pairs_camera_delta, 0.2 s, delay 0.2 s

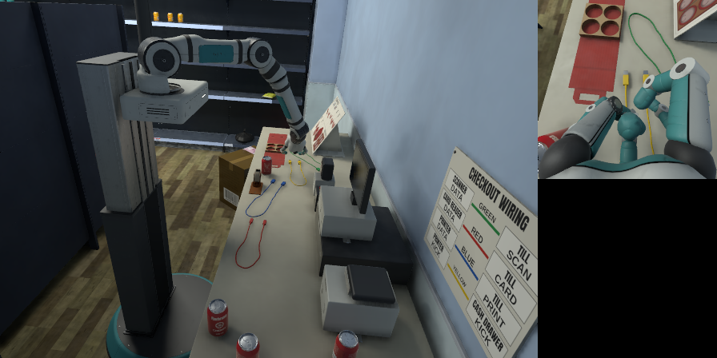R 127 -150 1720, -4 29 95, 56 80 -22, 44, tips 0 26 105, 25 -8 108, 23 31 147, 16 -20 76, -37 -12 147. Base. Camera 760, 5 -88 -46

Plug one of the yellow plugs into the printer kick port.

position x=-4 y=+45 z=+36 rotation rx=+0.0 ry=-0.5 rz=-0.2 grip=+4 thumb thumb_x=+0 thumb_y=+6 thumb_z=-15 index index_x=+0 index_y=+0 index_z=+0 middle middle_x=+0 middle_y=+1 middle_z=+0 ring ring_x=+0 ring_y=+0 ring_z=+1 little little_x=+1 little_y=+0 little_z=+0
